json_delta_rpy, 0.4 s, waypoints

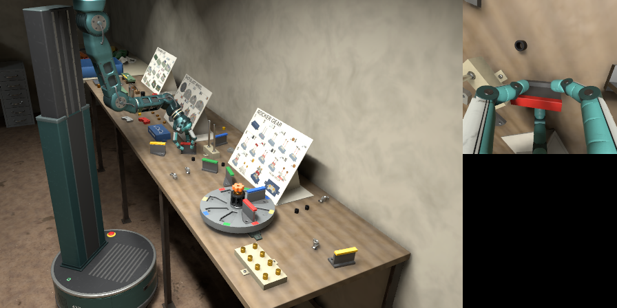R 365 265 45, 19 4 -98, -94 29 -17, 40, tips 0 -28 153, 24 14 153, -24 14 153. Base. Camera 1078 -1462 878, -24 87 -42, 96 28 3

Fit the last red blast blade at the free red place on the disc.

{"arm": {"position": {"x": -1.5, "y": 3.3, "z": -5.9}, "rotation": {"roll": 0.0, "pitch": -0.1, "yaw": 0.0}, "thumb": {"thumb_x": 0.0, "thumb_y": -0.5, "thumb_z": 0.0}, "index": {"index_x": -0.1, "index_y": 0.4, "index_z": 0.0}, "middle": {"middle_x": 1.6, "middle_y": -1.1, "middle_z": -0.6}}, "base": {"forward": -0.4, "left": 0.0, "turn_left": 0.0}}
